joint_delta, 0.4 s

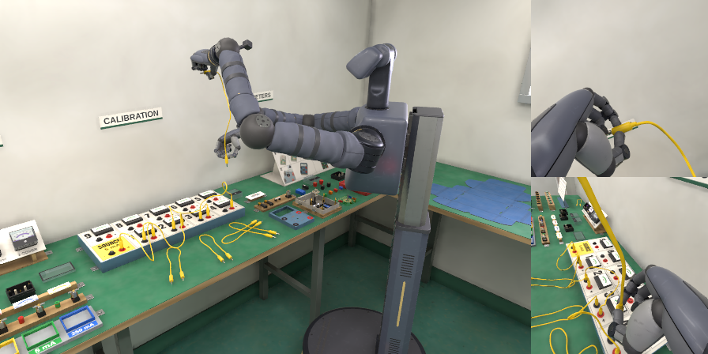R joints 74 26 -65 91 65 -61 55, 608 25 271, -11 48 -87, 96 26 3, 1, tips 19 35 106, 18 57 108, 7 45 63, -10 42 56, -22 42 52. L joints 107 36 -63 83 80 -58 30, 643 90 606, 40 -44 -80, -77 32 -56, 0, tips 18 -37 105, 19 -57 107, 7 -45 63, -10 -43 56, -22 -41 51. Torso joints 720. Base. Camera -9 1333 776, 30 -88 -37, -95 -32 0

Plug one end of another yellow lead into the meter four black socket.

R432484477458450576474499t502521486i505478484m500500500r500501499l501500500 L429522485511543512455500t502483491i505519485m500500500r500500500l501501501 T501 B500500500
